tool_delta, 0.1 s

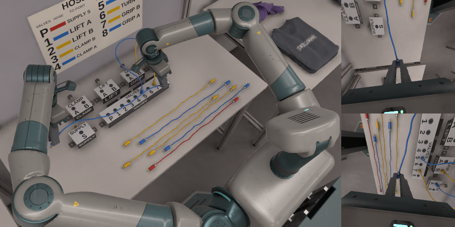R 60 995 726, 27 96 4, -57 13 81, 13. L -310 929 425, -5 96 -27, 75 -14 -65, 13. Base. Camera 2038, 8 86 50, 100 -9 0

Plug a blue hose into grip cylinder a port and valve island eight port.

R462510454509524506487 L550472469493524494487 B500500500
